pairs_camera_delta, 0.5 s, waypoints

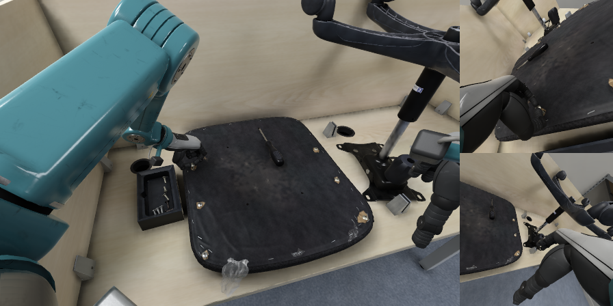R 253 63 298, 0 73 69, 51 -59 62, 96, tips 15 -12 123, 21 106 124, 4 106 125. L -115 39 703, 5 71 70, -82 42 -38, 1, tips 18 -35 106, 18 -57 108, 7 -44 65. Camera 595, 0 -73 -69

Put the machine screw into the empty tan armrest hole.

R: position x=+0 y=+0 z=+0 | L: position x=+1 y=-1 z=-3 grip=-1 thumb thumb_x=+0 thumb_y=-3 thumb_z=-1 index index_x=+1 index_y=+4 index_z=-2 middle middle_x=+0 middle_y=+0 middle_z=+0
